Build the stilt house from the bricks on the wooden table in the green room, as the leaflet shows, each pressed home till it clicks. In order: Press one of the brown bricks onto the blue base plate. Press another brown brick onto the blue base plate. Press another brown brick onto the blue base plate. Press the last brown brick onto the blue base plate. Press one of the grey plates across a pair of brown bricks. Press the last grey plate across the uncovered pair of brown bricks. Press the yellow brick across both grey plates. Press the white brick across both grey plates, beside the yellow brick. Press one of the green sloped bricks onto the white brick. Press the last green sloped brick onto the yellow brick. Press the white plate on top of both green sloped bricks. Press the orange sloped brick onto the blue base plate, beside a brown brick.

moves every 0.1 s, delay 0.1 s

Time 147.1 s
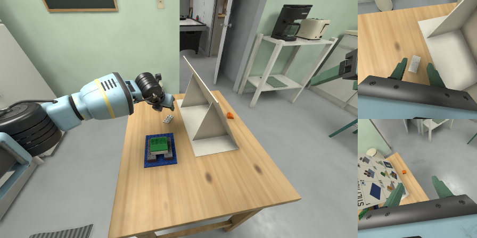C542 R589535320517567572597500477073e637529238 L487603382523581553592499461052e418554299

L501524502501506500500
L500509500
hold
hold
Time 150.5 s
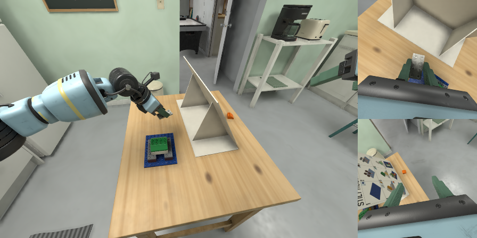C542 R589536320517567572597500478073e637530238 L487591354552581527545501411031e395553291

L496504455500519500500e479502487
L496507456500518500500
L496513464499515500500
L498517475499511500500
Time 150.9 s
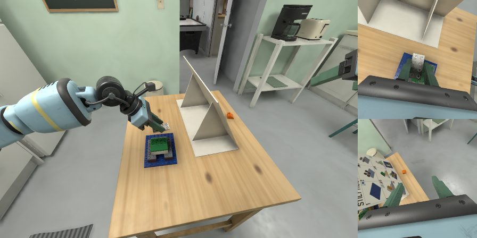C542 R589536320517567572597500477073e637530238 L484593335557581512520501402031e387554286

L499513487499506500500
L500505497500502500500
L500501500
hold
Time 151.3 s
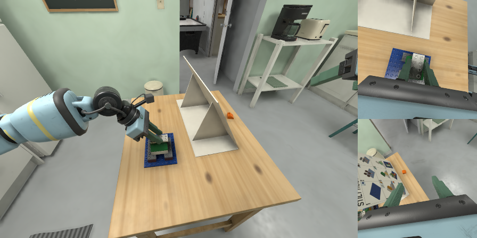C542 R589536320517567572597500477073e637530238 L484597330558581507512500401031e386556285

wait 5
L499501500
L497502501
L497503501
L499504501
